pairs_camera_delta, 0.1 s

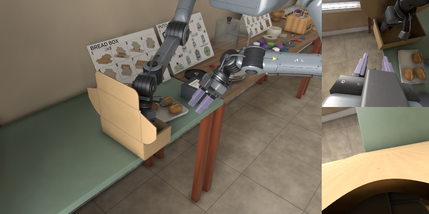R -77 115 1021, -11 93 36, -74 -32 60, 40. L 131 -2 993, -60 78 20, -41 -51 76, 43. Camera 1520, 1 -83 -56

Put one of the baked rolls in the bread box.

R: position x=-1 y=+25 z=+17 rotation rx=-0.2 ry=-0.1 rz=+0.2 grip=-3 | L: position x=+0 y=+0 z=+0
